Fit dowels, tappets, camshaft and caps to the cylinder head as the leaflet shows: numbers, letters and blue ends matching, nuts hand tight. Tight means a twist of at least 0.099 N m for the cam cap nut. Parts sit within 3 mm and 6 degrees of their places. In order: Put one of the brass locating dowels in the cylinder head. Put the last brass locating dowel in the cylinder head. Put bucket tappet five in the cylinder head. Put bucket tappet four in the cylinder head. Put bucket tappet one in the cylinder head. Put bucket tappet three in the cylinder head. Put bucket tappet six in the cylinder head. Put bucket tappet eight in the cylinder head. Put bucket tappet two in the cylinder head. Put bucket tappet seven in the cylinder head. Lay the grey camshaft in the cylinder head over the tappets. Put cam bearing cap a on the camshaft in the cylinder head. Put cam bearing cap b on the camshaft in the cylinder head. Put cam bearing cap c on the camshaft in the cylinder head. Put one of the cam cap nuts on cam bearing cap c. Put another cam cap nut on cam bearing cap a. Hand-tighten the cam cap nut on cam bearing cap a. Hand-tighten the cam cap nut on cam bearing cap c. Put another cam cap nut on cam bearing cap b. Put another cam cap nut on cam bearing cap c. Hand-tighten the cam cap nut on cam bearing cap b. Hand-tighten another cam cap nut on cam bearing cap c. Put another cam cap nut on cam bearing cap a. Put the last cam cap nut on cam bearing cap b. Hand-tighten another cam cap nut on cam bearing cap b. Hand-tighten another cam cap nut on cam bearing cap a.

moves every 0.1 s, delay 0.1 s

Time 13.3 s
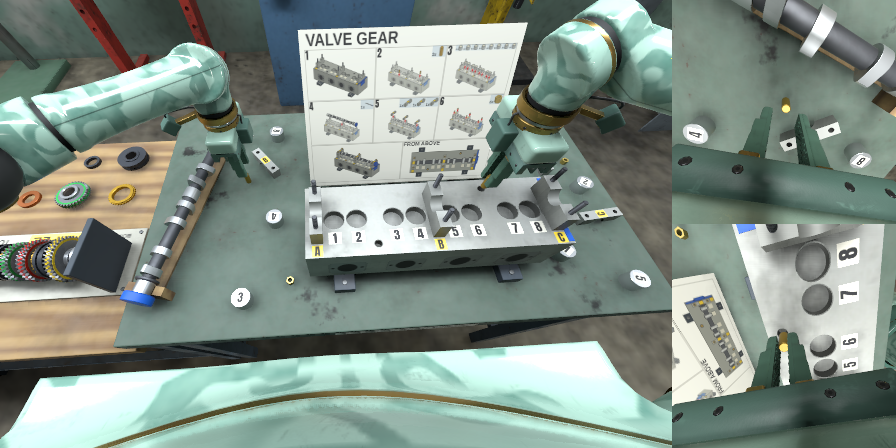C561 R568593328500600500507500400011e624539282 L449617352500600500494500600028e403552296 E497561

R500506500 L499515500
R500508499 L500510500
R499509499 L501505500500500500472
R500508500
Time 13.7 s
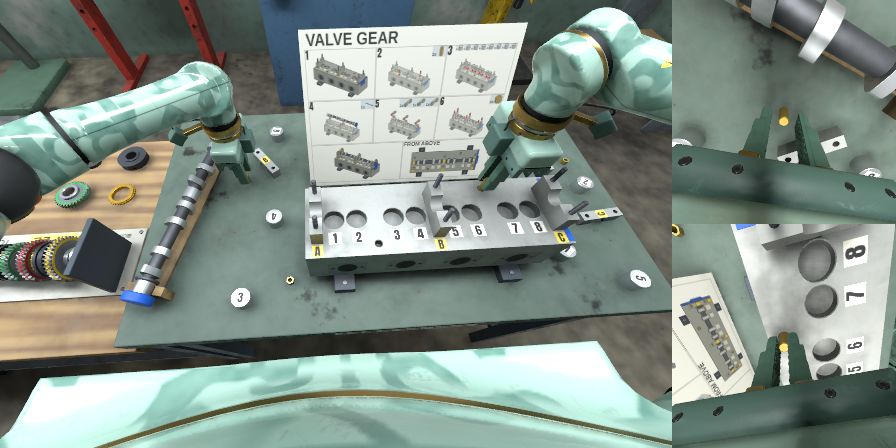C561 R568596328500600500507500400011e624540282 L448623352500600500495500600028e404555296 E497561

R500506500
R500503499
hold
hold
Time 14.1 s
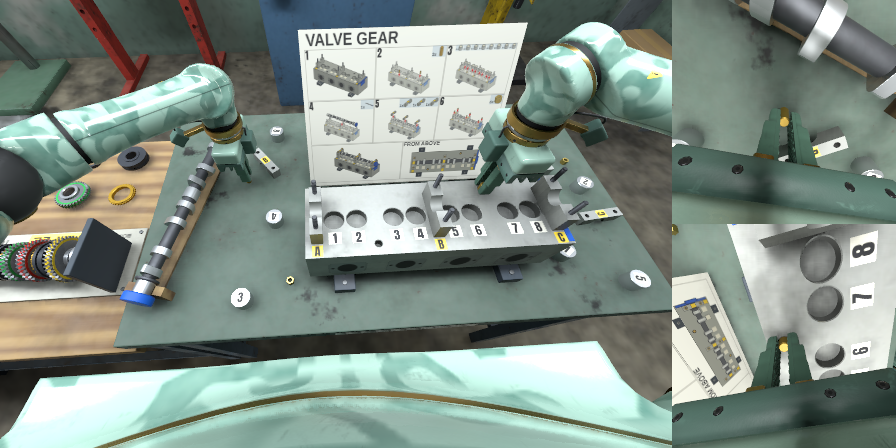C561 R568598328500600500507500400011e624541282 L448623352500600500495500600010e405556296 E497561

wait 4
L499499499
hold
L500499499
hold
hold
R500501499500500500512 L500488500
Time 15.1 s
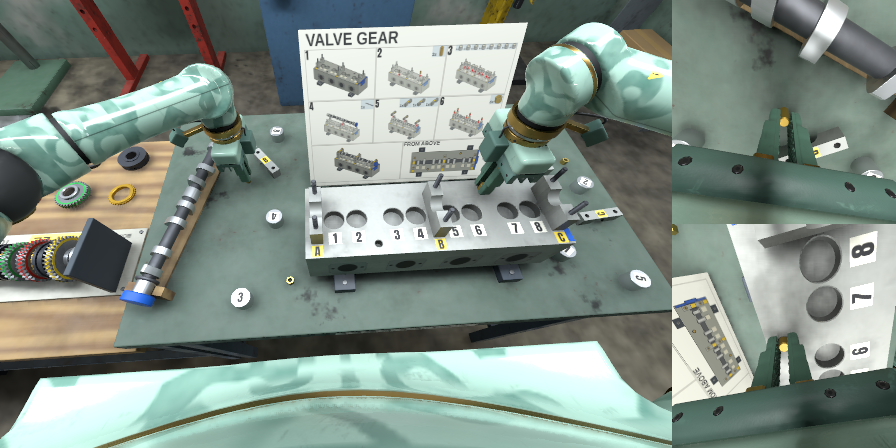C561 R568598328500600500507500400011e624541282 L448623352500600500495500600010e404556296 E497561

R500499499 L501475499
R500493500 L503461497
R500484500 L506453495
R502470498 L511450491
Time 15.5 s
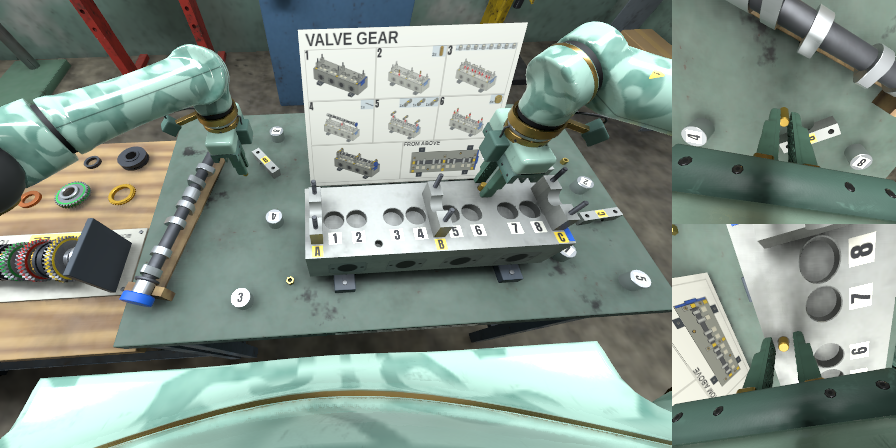C561 R568598328499600500507500400023e624541282 L449614352500600500495500600010e402551296 E497561

R507459496 L515451487
R520459491 L520454483
R532467485 L525459480
R541479480 L531464476
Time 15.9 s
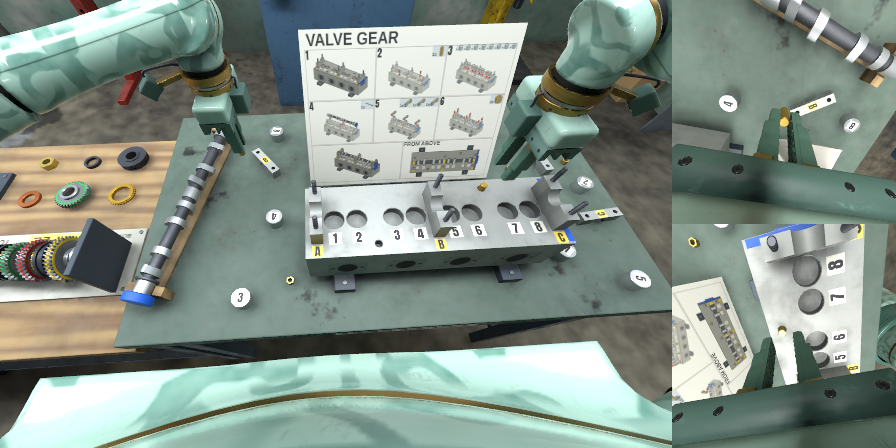C561 R572583326499600500507500400023e627535279 L455593347500600500495500600010e401539298 E497561

R546490477500500500528 L534467473
R548499476 L536472472
R549504476 L538478470
R548509476 L540483469
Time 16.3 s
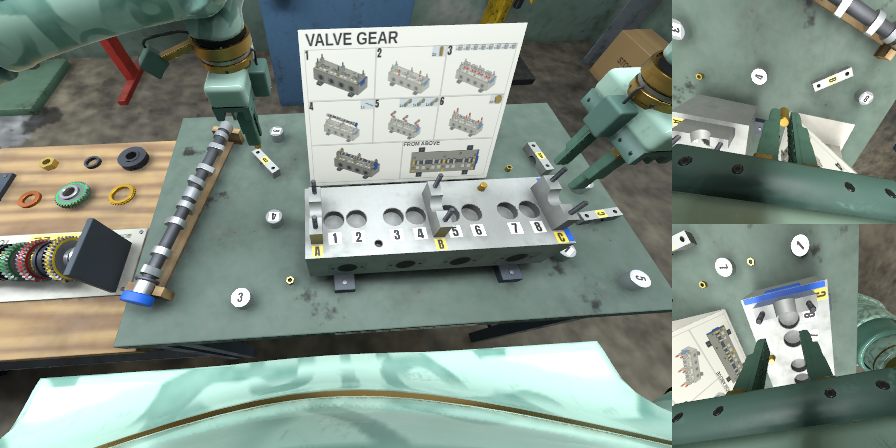C561 R590577317499600501507501400051e636532260 L468579337500600500495500600010e406528301 E497561

R547512476 L541487468
R546515477 L542492468500499499500
R545518478e502500460 L542496468
R543521478 L541500468
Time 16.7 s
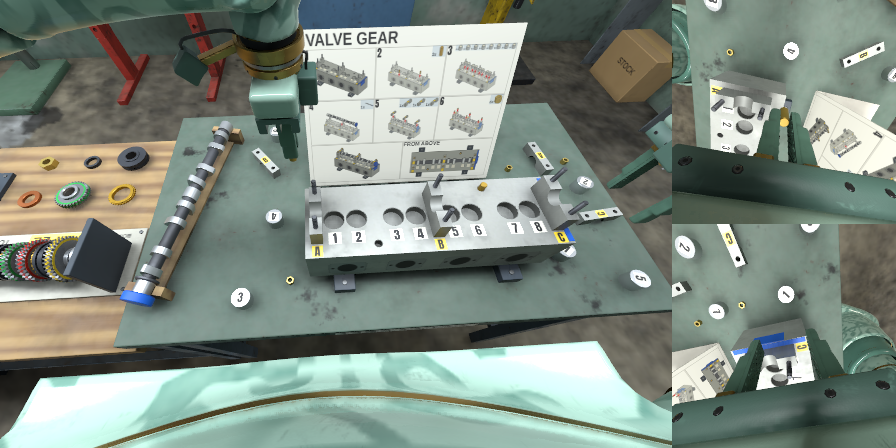C561 R611583307499600501507501400051e639530240 L486574323500600500494500600010e416521304 E497561

R542524479 L541504468
R541528479 L541511468
R538531481 L539517470
R534535483 L536524473
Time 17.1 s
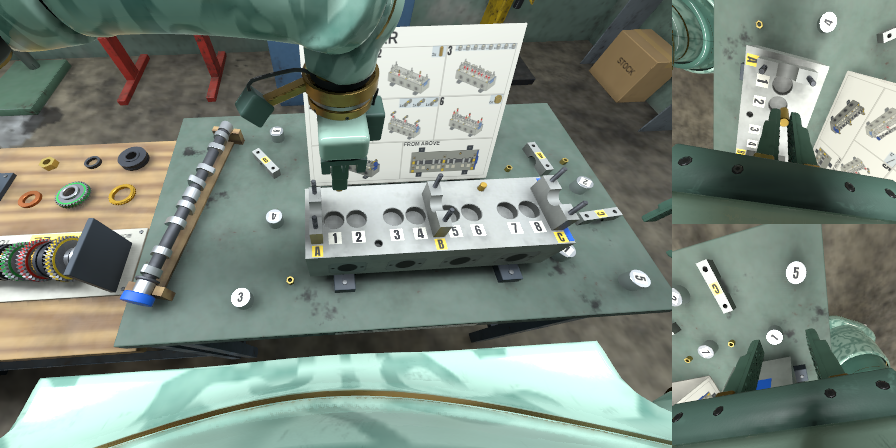C561 R629593298499600500507500400051e638530227 L503576310500600501494499600010e431518307 E497561

R529539485e499504494 L531531476
R520539489e500506500 L521534483
R511535494e501506505 L512533490
R504521498 L505521496
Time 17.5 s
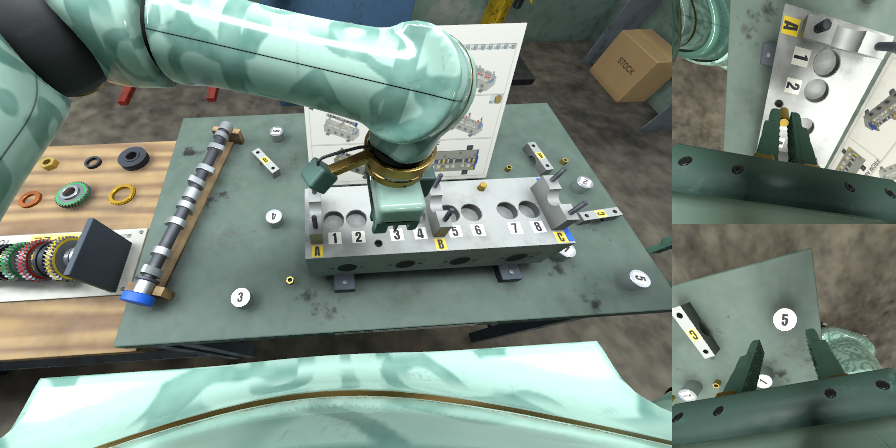C561 R641610292499600500507500400051e637531224 L516588300499600500494500600010e445525308 E497561

hold
hold
hold
R500506500 L500502500499500500500
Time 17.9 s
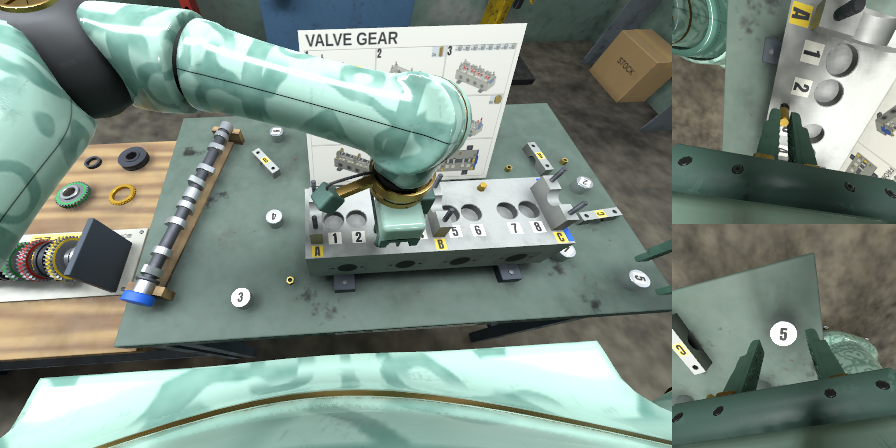C561 R643615292499600500507501400051e638532225 L518594299500600500494500600010e446529308 E497561

R500512500499500499500 L499504501499501500500
R500514500 L499506501
R499512500 L499506500e500509500
R499508499 L500508499
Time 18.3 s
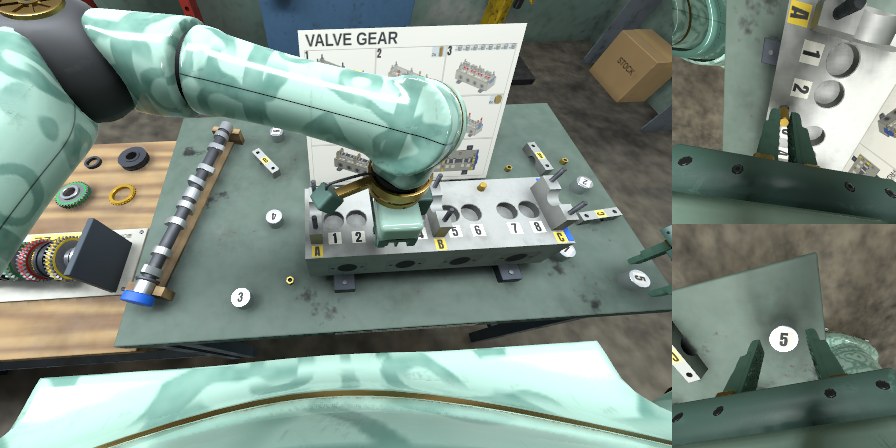C561 R643620292500600499507499400051e638533227 L517595299500600499495501600010e446531308 E497561

R500504499500500500460 L500510499
R500502499500500500460 L500509500
R500500500500500500466 L500506500
hold
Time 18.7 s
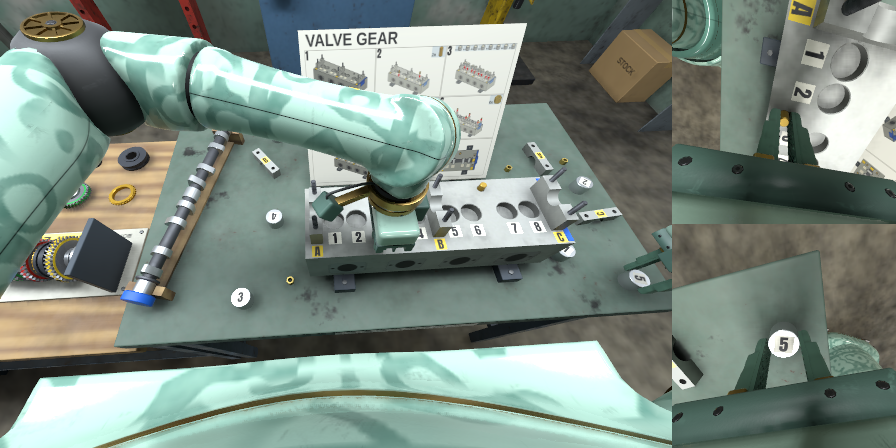C561 R643622292500600499507499400034e638533228 L517599299500600500495500600010e446534308 E497561

hold
hold
R499488500 L499501499500500500512
R499474500 L499500499
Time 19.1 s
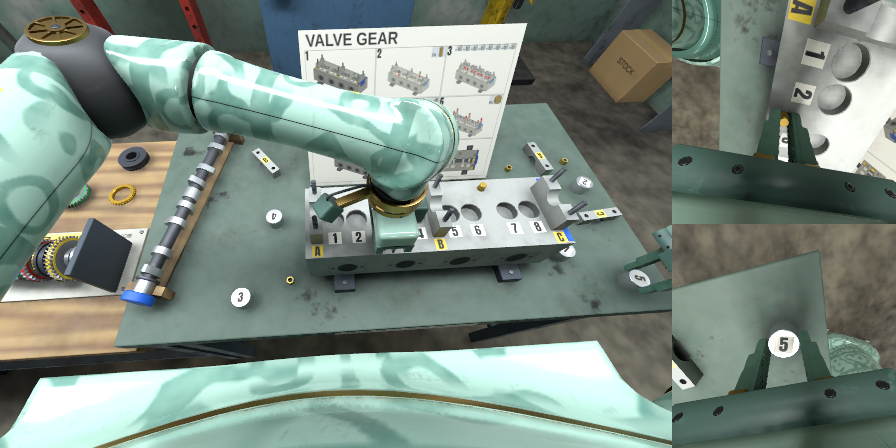C561 R643622292500600499507499400034e638533228 L517600299500600500495500600010e446535308 E497561

R496460501 L500493500
R491451502e498496487 L498483501
R485449504500500500500e498496490 L490471505
R478451506e499496496 L480463510
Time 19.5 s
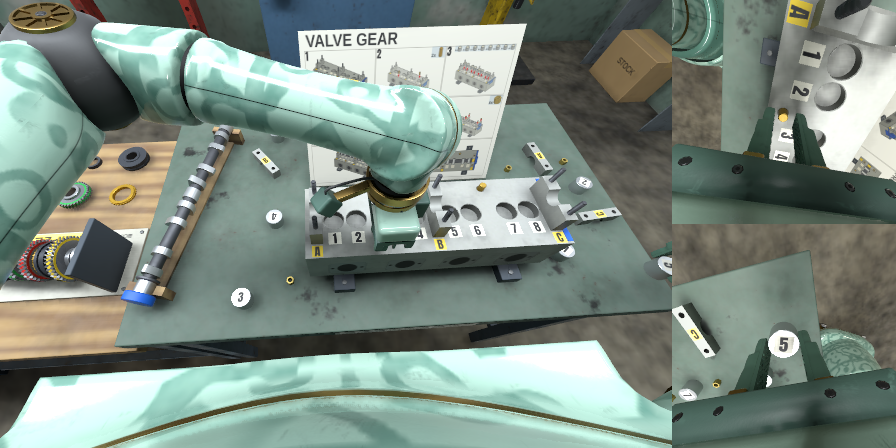C561 R640604293500600500507500400034e637532223 L517596300500600500495500600022e446533308 E497561

R470455507 L469464515
R466457509 L461469520500500500528
R460463510 L455477522
R456468511 L452483524
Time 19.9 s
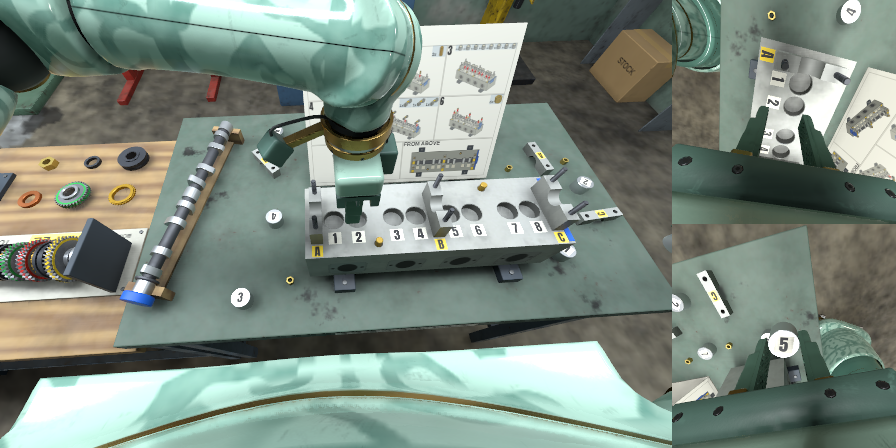C561 R628585295501600500507500400034e637529223 L503581307501600500494500600050e433522308 E497561

R454474512 L451492525
R451478512 L450501525
R449482513 L453514523e462518488
R448486513 L458526521500499502500e468527489
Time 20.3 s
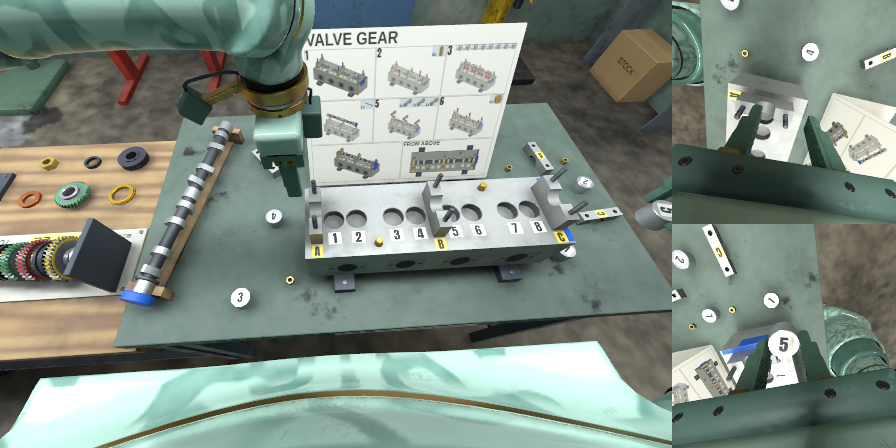C561 R608574300501600500507500400034e639529234 L482579317501600499495501600050e413522303 E497561

R447490514 L465538517
R446495514 L473545513500500501500
R446499513 L482550508
R446503512e483501553 L489552505
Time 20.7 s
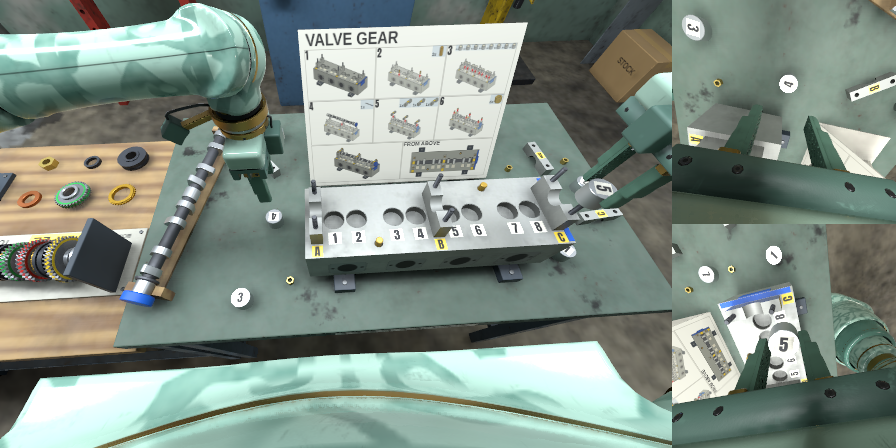C561 R585571306501600500507499400034e637531254 L469596324500600499494501600050e402535299 E497561

R448509512 L494549502
R449514513 L497542500
R452523511 L500526499
R458529510
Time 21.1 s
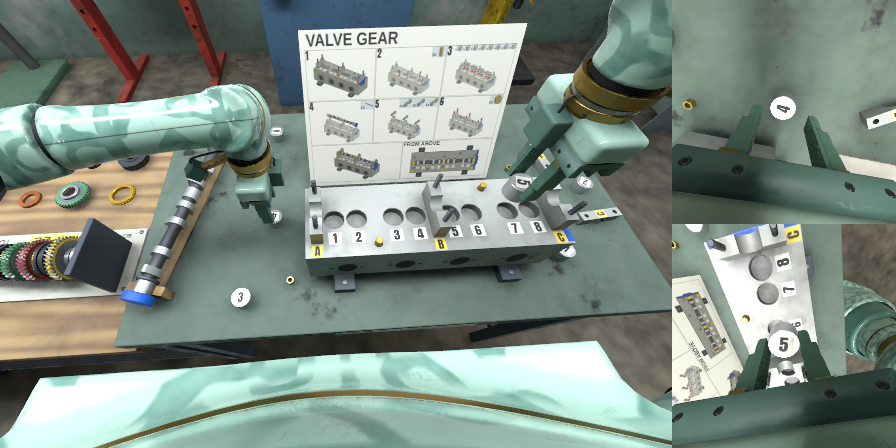C561 R563576312501600499507499400034e628533277 L467616324499600499494501600050e401549296 E497561

R470534507
R482534504
R491523501501500501500
hold
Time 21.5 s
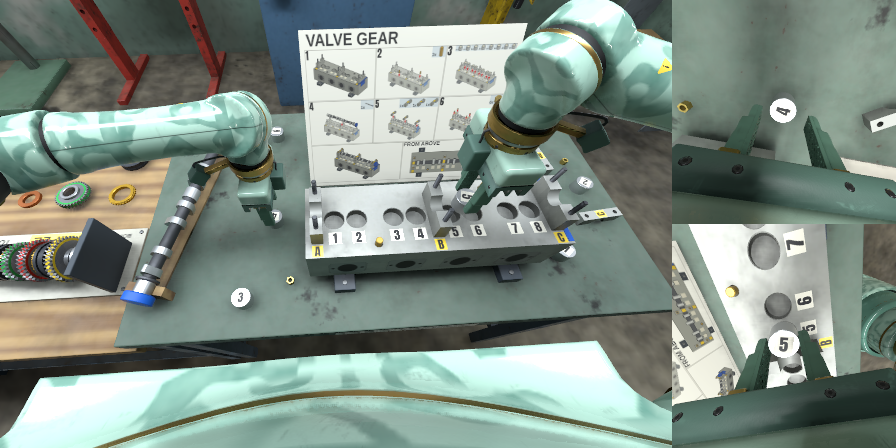C561 R552589314501600499507499400034e620541288 L467616324500600499494501600050e402550296 E497561

hold
hold
R497501499499500500500 L501507499
R494503499 L501514499501500500500
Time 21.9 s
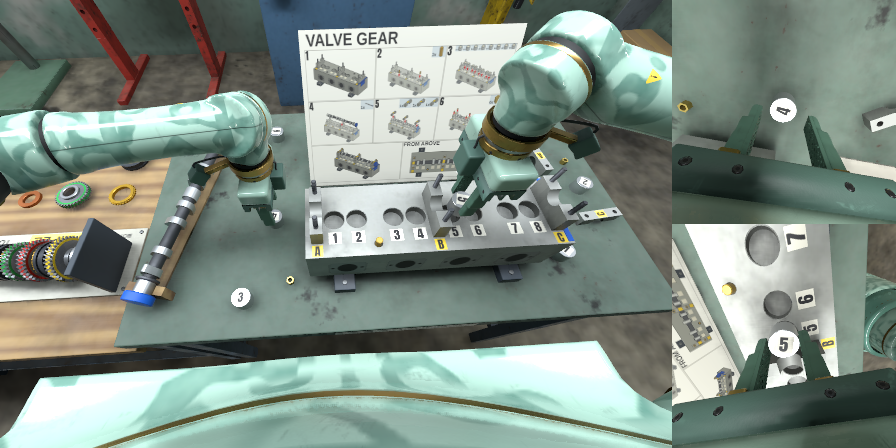C561 R552590314500600500507500400034e619542288 L467616325500600499494501600050e402550296 E497561

R495507500 L501516499
R498510500 L500514500
R500510499 L500509499
R500508499 L500504500500500500460
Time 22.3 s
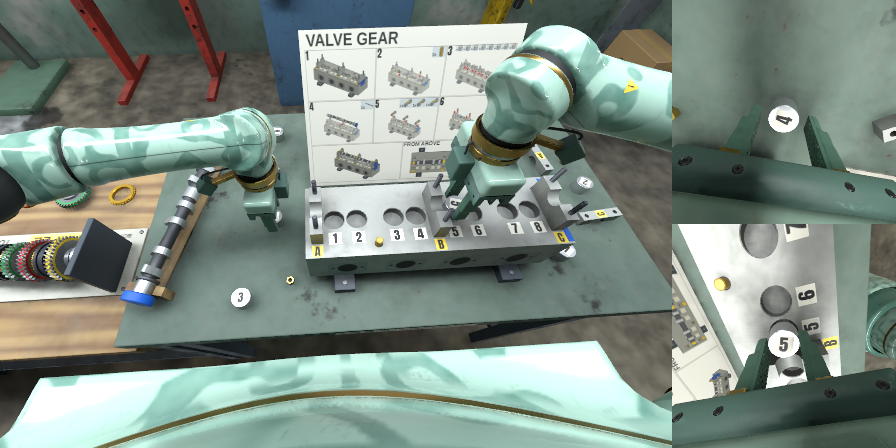C561 R550594314500600499506499400034e618544289 L467623324500600500494500600050e402554295 E497561

R499510499 L500501499500500500460
R499512500 L500500499500500500460
R500508499
L500500500
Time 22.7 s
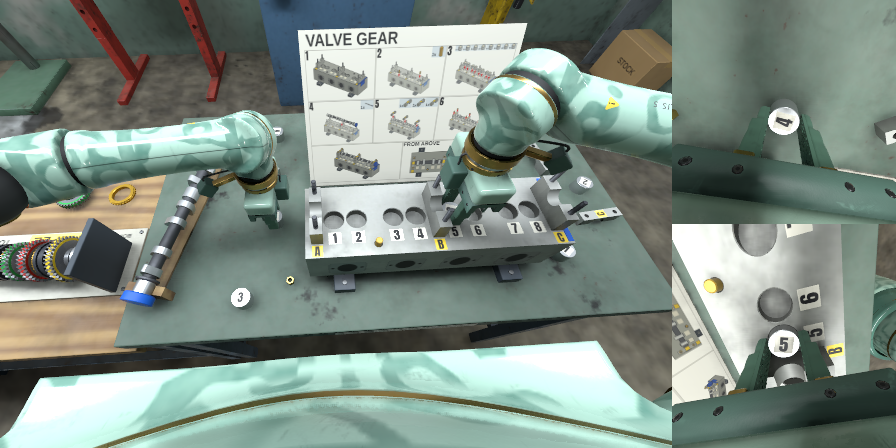C561 R550598314500600499506499400034e618546289 L467624324500600500494500600033e403555295 E497561

hold
hold
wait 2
R500502499499500500512 L500488500
R500500499 L500473499
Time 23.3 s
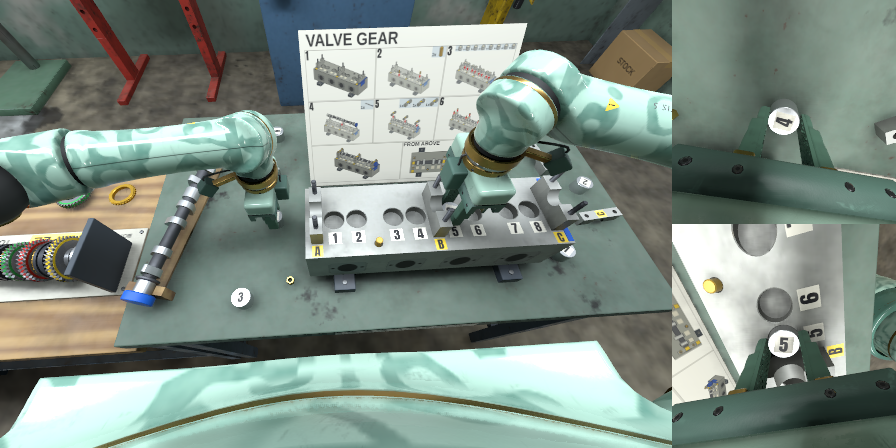C561 R550598314500600499506499400034e618546289 L467623324500600500494500600033e403555295 E497561

R500494499 L501458499
R502483500 L503448499
R512470499 L506443498
R523463497 L510443497
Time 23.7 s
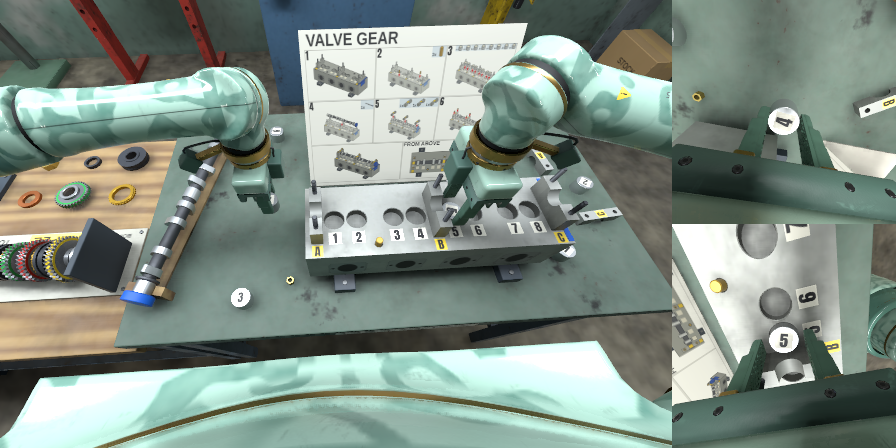C561 R551594314500600498506498400046e618545289 L468605324500600500494500600033e401545297 E497561

R537467495 L517445496
R547475494500500500504 L523447495
R553484493 L532453494
R556492493 L540460492
